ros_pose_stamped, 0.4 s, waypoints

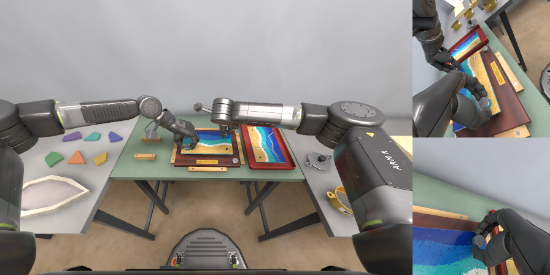R 532 -88 65, 0 -1 -100, 88 -47 0, 24, tips 15 26 124, 25 65 126, 6 66 126, -10 43 56, -22 41 51. L 452 82 65, 0 1 -100, -8 100 1, 24, tips 17 -27 124, 24 -66 125, 6 -66 125, -10 -43 56, -22 -42 51. Base. Head 0 46. Camera 92 1 525, 66 0 -75, 0 -100 0
right_pose: {position: {x: 0.5315, y: -0.0880, z: 0.0651}, orientation: {x: 0.858, y: 0.514, z: -0.005, w: 0.005}}
right_gripper: {position: 0.0238}
right_thumb: {thumb_x: 0.0148, thumb_y: 0.0265, thumb_z: 0.1238}
right_index: {index_x: 0.0250, index_y: 0.0648, index_z: 0.1261}
right_middle: {middle_x: 0.0057, middle_y: 0.0657, middle_z: 0.1258}
right_ring: {ring_x: -0.0101, ring_y: 0.0427, ring_z: 0.0561}
right_little: {little_x: -0.0218, little_y: 0.0414, little_z: 0.0507}
left_pose: {position: {x: 0.4519, y: 0.0820, z: 0.0655}, orientation: {x: 0.041, y: -0.999, z: -0.004, w: 0.000}}
left_gripper: {position: 0.0242}
left_thumb: {thumb_x: 0.0167, thumb_y: -0.0267, thumb_z: 0.1242}
left_index: {index_x: 0.0243, index_y: -0.0658, index_z: 0.1253}
left_middle: {middle_x: 0.0060, middle_y: -0.0660, middle_z: 0.1248}
left_ring: {ring_x: -0.0102, ring_y: -0.0427, ring_z: 0.0556}
left_little: {little_x: -0.0220, little_y: -0.0417, little_z: 0.0510}
base: {forward: 0.0000, left: 0.0000, turn_left: 0.000}
head: {pan: 0.000, tilt: 0.806}

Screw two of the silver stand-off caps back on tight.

right_pose: {position: {x: 0.5311, y: -0.0884, z: 0.0652}, orientation: {x: 0.693, y: 0.721, z: -0.002, w: 0.002}}
right_gripper: {position: 0.0317}
right_thumb: {thumb_x: 0.0149, thumb_y: 0.0245, thumb_z: 0.1238}
right_index: {index_x: 0.0240, index_y: 0.0706, index_z: 0.1250}
right_middle: {middle_x: 0.0058, middle_y: 0.0705, middle_z: 0.1255}
right_ring: {ring_x: -0.0100, ring_y: 0.0406, ring_z: 0.0635}
right_little: {little_x: -0.0214, little_y: 0.0394, little_z: 0.0570}
left_pose: {position: {x: 0.4502, y: 0.0812, z: 0.0659}, orientation: {x: 0.297, y: -0.955, z: -0.003, w: 0.003}}
left_gripper: {position: 0.0306}
left_thumb: {thumb_x: 0.0158, thumb_y: -0.0240, thumb_z: 0.1242}
left_index: {index_x: 0.0243, index_y: -0.0690, index_z: 0.1253}
left_middle: {middle_x: 0.0060, middle_y: -0.0698, middle_z: 0.1248}
left_ring: {ring_x: -0.0102, ring_y: -0.0411, ring_z: 0.0608}
left_little: {little_x: -0.0220, little_y: -0.0412, little_z: 0.0540}
base: {forward: 0.0002, left: -0.0001, turn_left: -0.001}
